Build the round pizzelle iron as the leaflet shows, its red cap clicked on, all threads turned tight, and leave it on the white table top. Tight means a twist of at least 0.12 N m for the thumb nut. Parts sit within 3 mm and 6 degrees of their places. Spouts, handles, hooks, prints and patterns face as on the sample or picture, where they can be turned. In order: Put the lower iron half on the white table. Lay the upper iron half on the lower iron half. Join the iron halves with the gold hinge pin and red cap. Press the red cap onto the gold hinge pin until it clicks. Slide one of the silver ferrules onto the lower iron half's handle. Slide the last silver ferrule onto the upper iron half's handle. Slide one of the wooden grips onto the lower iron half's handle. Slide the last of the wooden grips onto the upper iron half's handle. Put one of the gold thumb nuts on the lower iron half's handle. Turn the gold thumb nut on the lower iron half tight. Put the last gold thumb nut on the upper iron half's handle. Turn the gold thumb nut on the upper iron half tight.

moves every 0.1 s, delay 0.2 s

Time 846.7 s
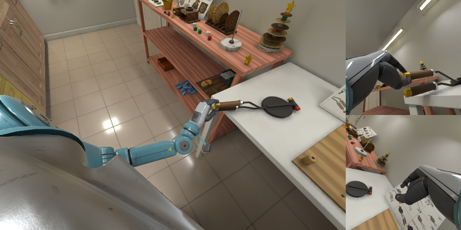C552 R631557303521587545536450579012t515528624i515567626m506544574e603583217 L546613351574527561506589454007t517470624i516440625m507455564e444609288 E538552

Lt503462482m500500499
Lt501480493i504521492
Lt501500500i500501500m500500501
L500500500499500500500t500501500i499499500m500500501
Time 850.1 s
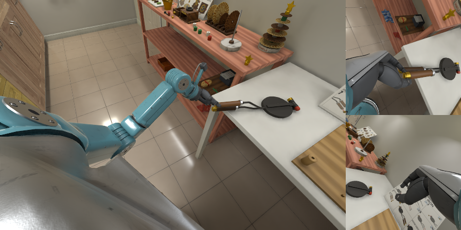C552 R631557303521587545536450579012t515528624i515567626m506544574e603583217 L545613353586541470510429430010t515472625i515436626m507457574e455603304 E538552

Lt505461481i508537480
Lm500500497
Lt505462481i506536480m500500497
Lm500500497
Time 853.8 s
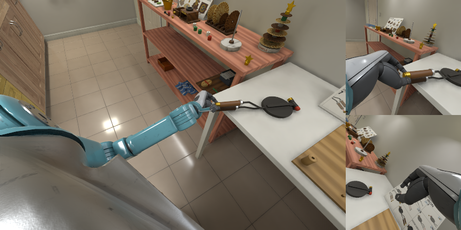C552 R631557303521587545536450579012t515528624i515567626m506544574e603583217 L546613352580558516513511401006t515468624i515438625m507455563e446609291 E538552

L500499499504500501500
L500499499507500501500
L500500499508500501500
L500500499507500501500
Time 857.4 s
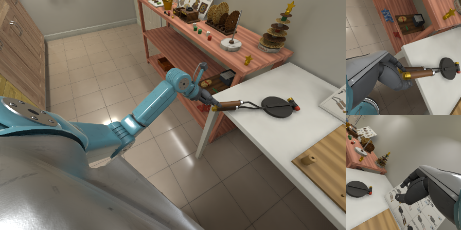C552 R631557303521587545536450579012t515528624i515567626m506544574e603583217 L546613353586541470510429430019t515477624i515429626m506457574e455603305 E538552

Lt500495500i500506500
hold
Li500506500
Lt500496500i500506500
Lt500496500i501506500
Lt500496500i500502499
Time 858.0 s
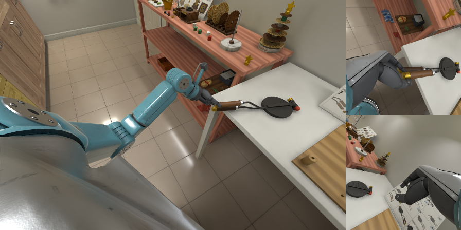C552 R631557303521587545536450579012t515528624i515567626m506544574e603583217 L546613353586541470510429430011t515472624i515435626m506457574e455603305 E538552

Lt500493498i501509497
Lt502478492i504524490m500500497
Lt504466484i507536482
Lt505463482i508538479m500500497
Lt504463482i508538479m500500497
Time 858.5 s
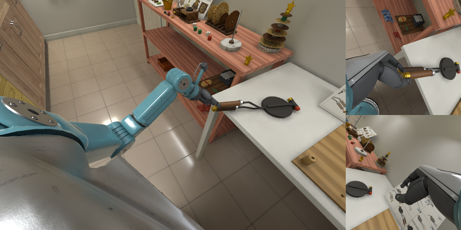C552 R631557303521587545536450579012t515528624i515567626m506544574e603583217 L546613353586541470510429430006t515469624i515439625m506456573e455603305 E538552

Lm500500497
Lm500500497
Lm500500497
hold
L500499500501500500500m500500497
L500499500503500500500
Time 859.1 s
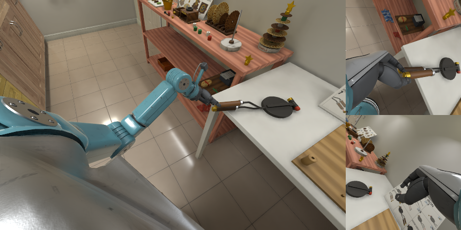C552 R631557303521587545536450579012t515528624i515567626m506544574e603583217 L546613353586541470510429430006t516468624i515439625m507456567e455603305 E538552

L500499500506500500500m500500497
L500499500508500501500
L500499500509500501500
L500499499510500501500i508539478m500499499
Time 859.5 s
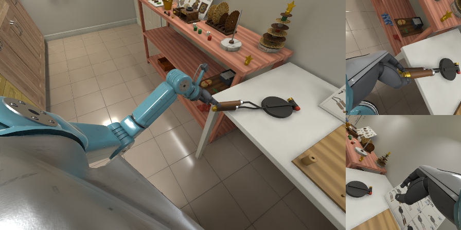C552 R631557303521587545536450579012t515528624i515567626m506544574e603583217 L546613353586544472510433426005t516468624i515438625m507456564e454603304 E538552

L500499499511500501500
L500499499510500501500
L500499499507500501500
L500499499506500501500
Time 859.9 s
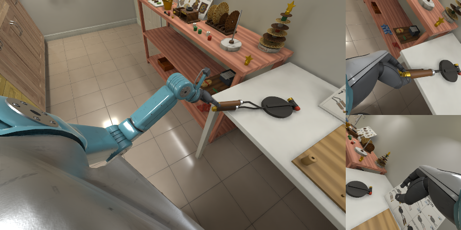C552 R631557303521587545536450579012t515528624i515567626m506544574e603583217 L546613353585549479511445417006t517467624i515438626m507455563e453604303 E538552

L500499500506500501500
L500500500500500500500
hold
hold
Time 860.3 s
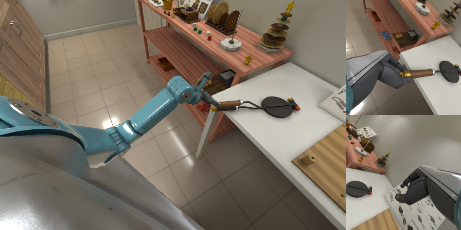C552 R631557303521587545536450579012t515528624i515567626m506544574e603583217 L546613353584551483512452413006t518467624i515438626m507455563e452605301 E538552

hold
L500500500500500500500
hold
L500499500504500501500
L500498499510500501500t501465482i508540477
L500498499512500501500
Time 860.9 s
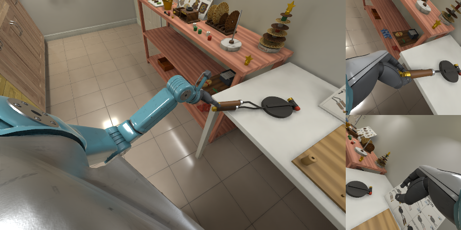C552 R631557303521587545536450579012t515528624i515567626m506544574e603583217 L546613353584550481511450414006t517467624i515438626m507455563e452605302 E538552

L500499499511500501500
L500499499508500501500
hold
L500499500t500466483
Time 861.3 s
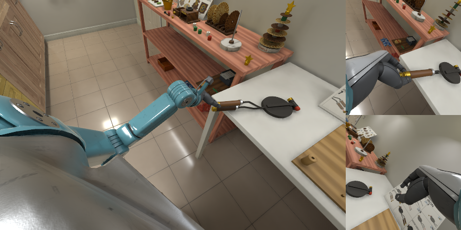C552 R631557303521587545536450579012t515528624i515567626m506544574e603583217 L546613353583554489512463408005t518467623i515438626m507455563e451606300 E538552

hold
hold
L500499500505500501500
L500499499508500501500
L500499498509500501500
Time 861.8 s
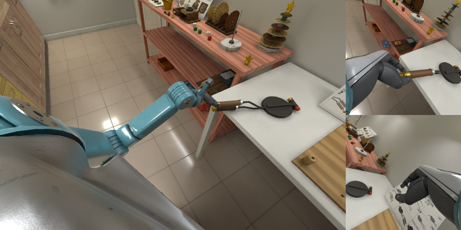C552 R631557303521587545536450579012t515528624i515567626m506544574e603583217 L546613353583555490512465407005t518467623i515437626m507455563e450606299 E538552

L500499499508500501500
L500499500506500500500t498466484
L500499500503500500500
hold
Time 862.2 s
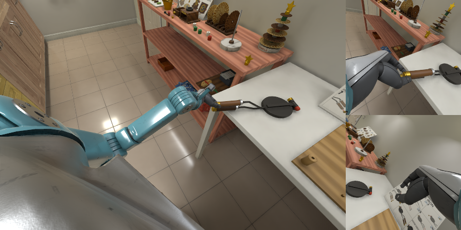C552 R631557303521587545536450579012t515528624i515567626m506544574e603583217 L546613353582557496512476404005t518467623i515437626m507455563e449606297 E538552

hold
L500500500504500500500
L500500499507500501500
L500500498508500501500
L500499499508500501500
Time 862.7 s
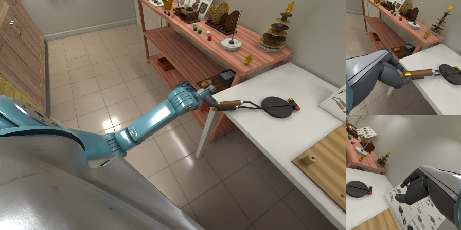C553 R631557303521587545536450579012t515528624i515567626m506544574e603583217 L546613353582557498512479403006t518467624i515438626m507455563e449607297 E538552

hold
L500499500
hold
hold
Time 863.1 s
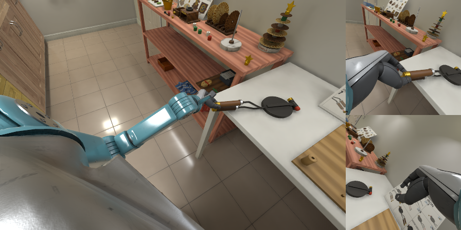C552 R631557303521587545536450579012t515528624i515567626m506544574e603583217 L546613353581558503512487402006t518467624i515438626m507455563e448607295 E538552

Lt498482493i504523491
Lt501500500i500501500
Lt500501500i500499500
Lt500502500i500499500
L500499500501500500500t499502500i500499499
Lt499503500i500499499
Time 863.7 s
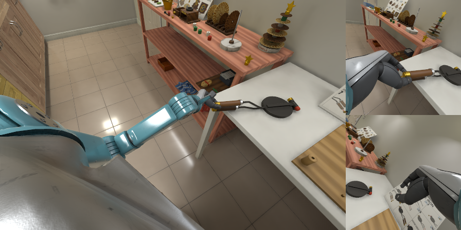C552 R631557303521587545536450579012t515528624i515567626m506544574e603583217 L546613353581558503512488402009t518469624i515434626m507455563e448607295 E538552

Lt499508500i501494499m500501504
Lt498507500
Lt498505501i500497500m500500506
Lm500500506
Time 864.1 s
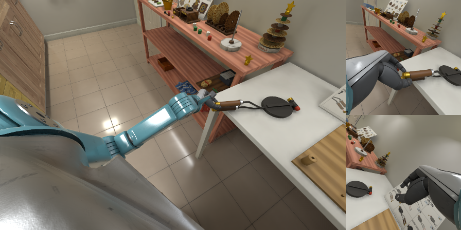C552 R631557303521587545536450579012t515528624i515567626m506544574e603583217 L546612353581558504512489401016t517474624i515431625m507456565e448607295 E538552

Lm499500506
hold
Lm500500502
Lm500500502
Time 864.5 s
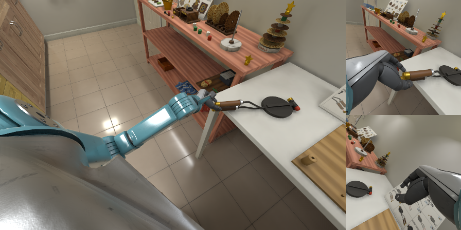C552 R631557303521587545536450579012t515528624i515567626m506544574e603583217 L546613353581558504512489401020t515478625i515429625m506456572e448607295 E538552

hold
Lt500496500i500503500m500500501
L500501501t500494500i500505500
L500501502t500494500i500505500
Lt500495500i500506500
Lt500495500i500506500
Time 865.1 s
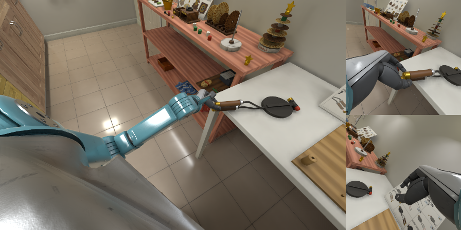C552 R631557303521587545536450579012t515528624i515567626m506544574e603583217 L546613353581558503512489401013t515472625i515433626m506457574e448607295 E538552

Lt499500500i500506500
Lt500496499i501505499
Lt501487496i502512496m500500497
Lt502479493i503518493
L504499501t502478492i503519492m500500497
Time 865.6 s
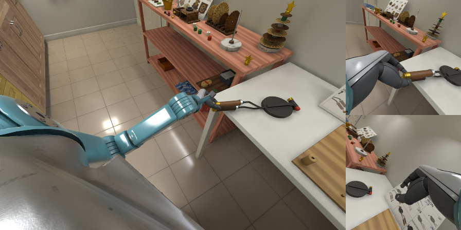C552 R631557303521587545536450579012t515528624i515567626m506544574e603583217 L546613353581558504512489401009t515471625i515437626m506457574e448607295 E538552

L508499503t501478492i503520492m500500497
L513499504t501479493m500500497
L517500504i504521492m500500497
L519500504m500500497
